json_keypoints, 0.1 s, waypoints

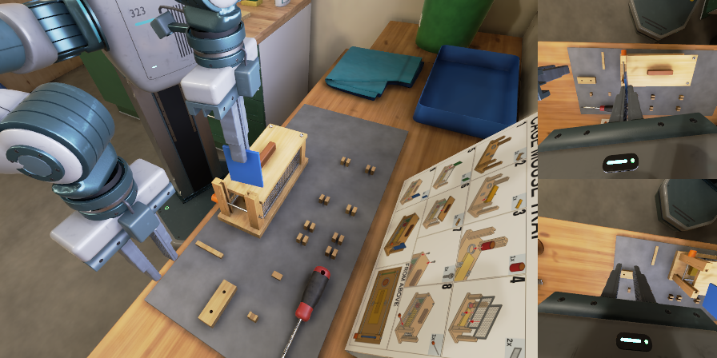R 625 -299 950, 0 0 -100, -36 93 0, 27. L 584 -101 1031, 1 1 -100, -51 86 0, 4. Base. Camera 904 -269 1362, -55 38 -75, 63 78 -7
{"right": {"points": [625.5, -298.2, 1070.4, 633.8, -320.4, 950.4, 617.1, -276.7, 950.3]}, "left": {"points": [582.5, -101.8, 1150.8, 577.6, -90.7, 1030.8, 589.7, -111.1, 1030.8]}, "base": [0.0, 0.0, 0.000]}

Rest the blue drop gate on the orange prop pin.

{"right": {"points": [626.3, -298.1, 1070.3, 634.2, -320.1, 950.3, 617.6, -276.4, 950.3]}, "left": {"points": [566.3, -111.0, 1140.9, 562.5, -101.5, 1020.9, 569.7, -120.2, 1020.9]}, "base": [0.2, -0.2, 0.000]}
